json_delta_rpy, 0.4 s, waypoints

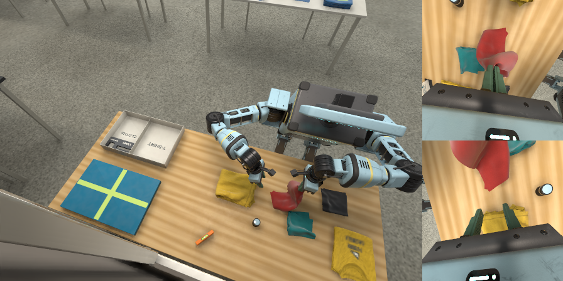R 459 -223 141, 1 42 -91, 100 0 0, 44. L 464 -50 199, 7 -6 -100, -100 0 -7, 2. Base. Camera 908 -321 1136, -51 -19 -84, -32 95 -2

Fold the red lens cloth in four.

{"right": {"position": {"x": 5.6, "y": -6.4, "z": 21.0}, "rotation": {"roll": 2.9, "pitch": 0.0, "yaw": 0.1}, "grip": 0.44}, "left": {"position": {"x": 8.6, "y": 3.2, "z": 49.1}, "rotation": {"roll": 1.9, "pitch": -2.7, "yaw": -0.1}, "grip": 0.00}, "base": {"forward": -0.1, "left": 0.1, "turn_left": 0.0}}
